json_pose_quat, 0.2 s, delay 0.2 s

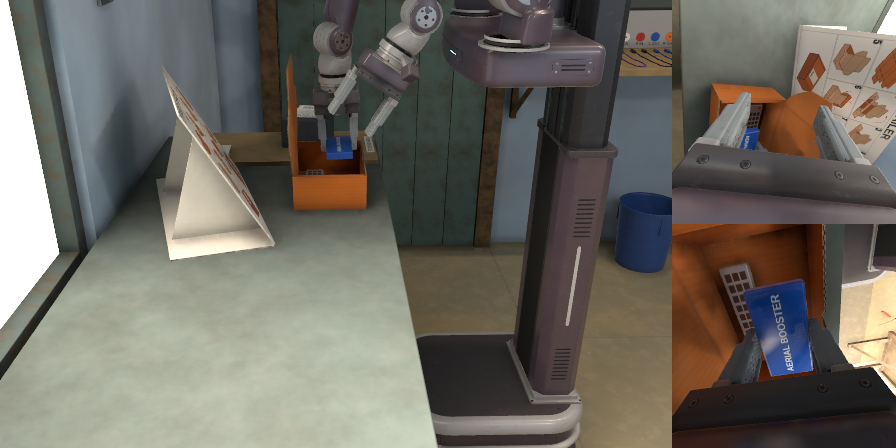R 387 59 106, -4 -1 -100, -100 -2 4, 55. L 362 227 212, 55 7 -83, 82 12 56, 75. Base. Camera 403 1476 574, -1 -91 -42, -100 1 -1
{"right": {"position": [0.387, 0.059, 0.106], "rotation": [0.017, 0.714, -0.700, -0.014], "gripper": 0.055}, "left": {"position": [0.362, 0.227, 0.212], "rotation": [0.193, 0.628, 0.722, 0.218], "gripper": 0.075}, "base": [0.000, 0.000, 0.000]}

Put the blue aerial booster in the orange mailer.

{"right": {"position": [0.385, 0.057, 0.082], "rotation": [0.026, 0.712, -0.702, -0.024], "gripper": 0.051}, "left": {"rotation": [0.193, 0.628, 0.721, 0.219]}}
